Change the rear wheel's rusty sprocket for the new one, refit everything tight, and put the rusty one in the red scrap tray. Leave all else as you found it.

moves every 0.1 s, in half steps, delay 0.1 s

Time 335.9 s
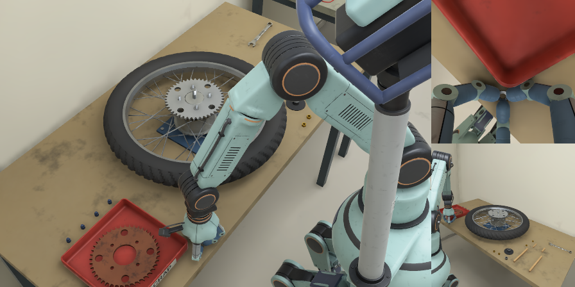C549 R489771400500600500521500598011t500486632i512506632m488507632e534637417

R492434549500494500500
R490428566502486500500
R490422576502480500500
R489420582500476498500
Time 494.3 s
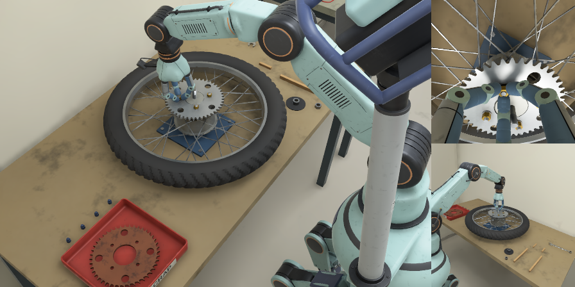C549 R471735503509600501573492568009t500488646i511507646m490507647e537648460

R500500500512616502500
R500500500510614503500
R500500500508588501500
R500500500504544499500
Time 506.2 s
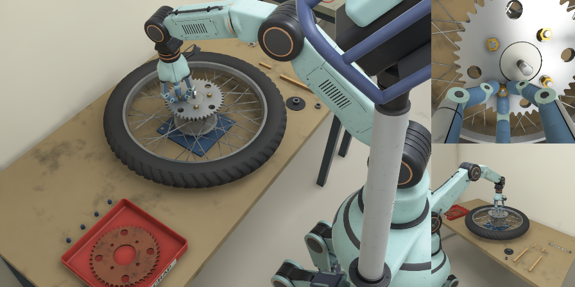C549 R471735503509600501521499402012t500486647i511507647m488507647e537648460

Rt500503499i497498498m502499499
Rt500507497i493496496m505497497
Rt500510496i488493494m509495495
R500502500502526500500t500508497i490494495m508496496
R500502500506572501500t500506497i492495496m506497497
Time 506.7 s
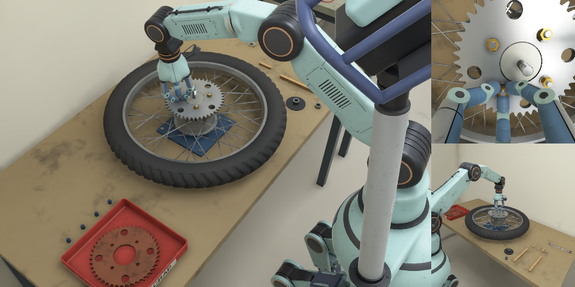C549 R471735503509600501519500402009t500487647i510506647m490506646e537648460

R500502500510602503500t500507497m506496497
R500502500510614503500i491495495m507495496
R500502500510614503500t500508496i490494494m508494495
R500502500510614501500t500509496i489494494
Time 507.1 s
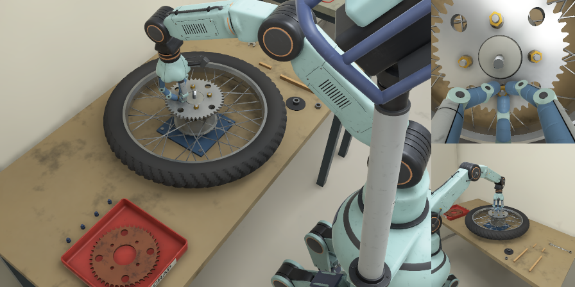C549 R471735503509600501446506416009t500487647i510506647m490506646e537648460

R500502500510614501500
R502502500512616502500
R502502500512614502500i490495495
R500502500510614503500
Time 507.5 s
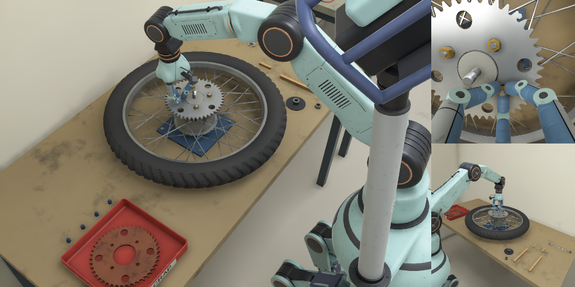C549 R471735503509600502401510488008t500487647i510505646m489507646e537648460

R500502500510616503500
R500502500510616503500
R502502500510614503500m509493495
R502502500510614503500
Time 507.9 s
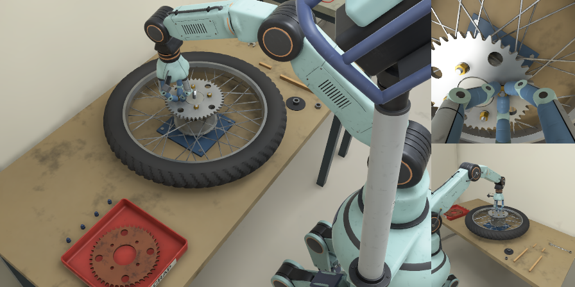C549 R471735503509600501427506569008t500488647i510505646m489507647e537648460

R500502500510614501500
R500502500510614501500i490496496m510492494
R502502500512614502500
R502502500512614502500
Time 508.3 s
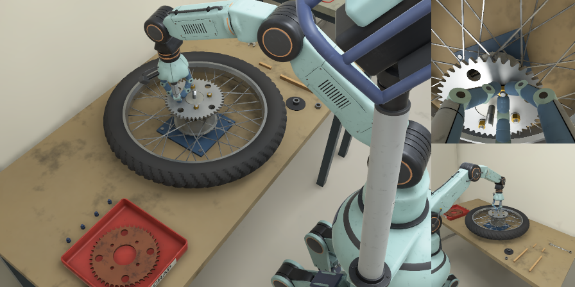C549 R471735503509600501505499600008t500488647i510506646m489507647e537648460

R500502498510616503500
R500504500510616503500
R500504500510614501500
R500504500510614501500
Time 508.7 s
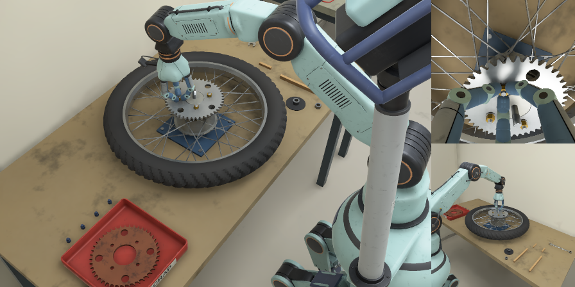C549 R471735503509600501580492560008t500488646i511506647m489507647e537648460

R500504500512614500500
R502504500512614500500t500506497i488495494
R502502500508588501500
R502502500504544501500
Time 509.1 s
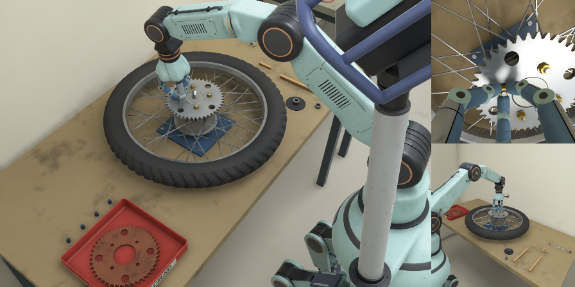C549 R471735503509600501598491480008t500489646i511507648m490506647e537648460

hold
hold
R500502498500500498500t500505498i491496495m507495495
R500500498t500502499i497499498m503498498
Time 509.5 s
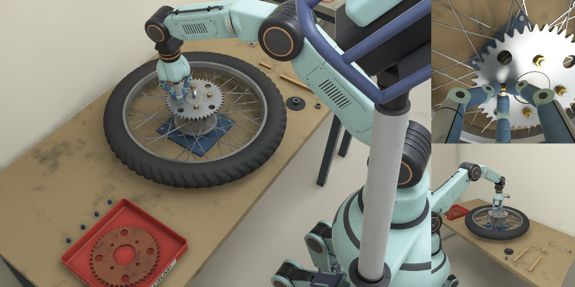C549 R471735503509600501595492469008t500488646i511506647m490506647e537648460

R500490498t500499500i501501500m499501500
R500482500500492500500t500497500i503502500m497501500
R500484500496452499500t500496500i504502500m496502500
R500494500492408497500i505502500
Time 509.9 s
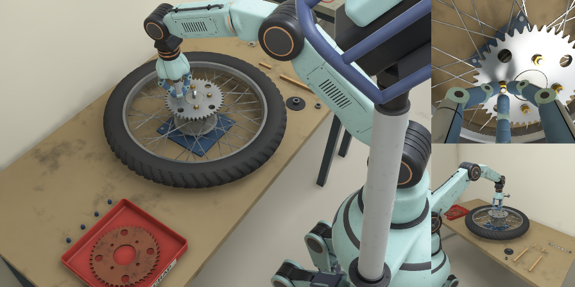C549 R471733503509600502597491476012t500486646i512508647m488507646e537647460

R500500500490388497500i503501499
R500500500488386498500
R500500500488386498500i500500499
R500500500490386497500
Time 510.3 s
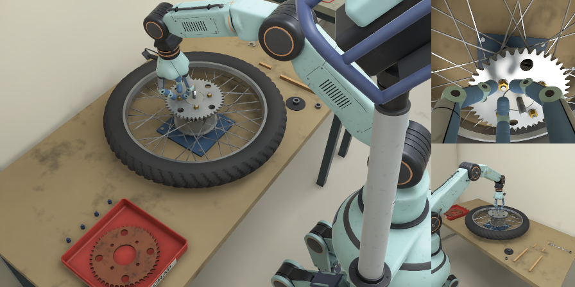C549 R471733503510600501583491556019t500483647i516509647m485509647e537647460

R500500500490386497500
R500500500488388498500
R500500500488384498500
R500500500488384498500
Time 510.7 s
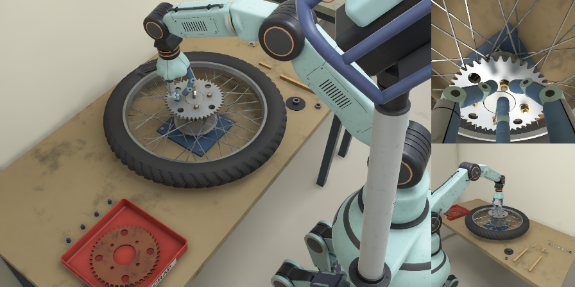C549 R471733503510600501511498599019t500483647i516509646m485509647e537647460

R500500500490386497500
R500500502490388497500
R500500500488386498500
R500500500488386498500
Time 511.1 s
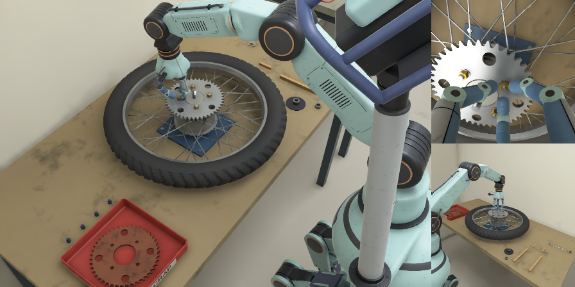C549 R471733503510600502431506572019t500483647i516509646m485509647e537647459

R500500500490386497500
R500500500490384497500
R500500500490386497500
R500500500488386498500
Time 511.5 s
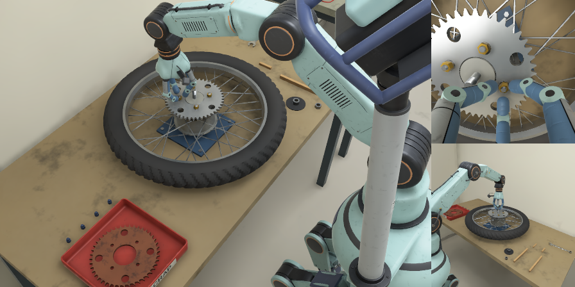C549 R471733503510600502401510493019t500483647i516509646m485509647e537647459

R500500500488386498500
R500500500490386497500
R500500500490386497500
R500500500490386497500
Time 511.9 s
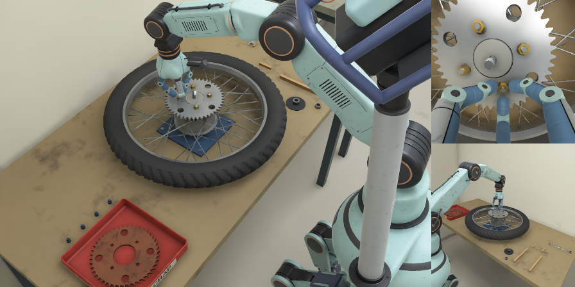C549 R471733503510600501442507419019t500483647i516509646m485509647e537647460

R500500500490386497500
R500502500490392497500
R500508500494432499500
R500516500498476500500
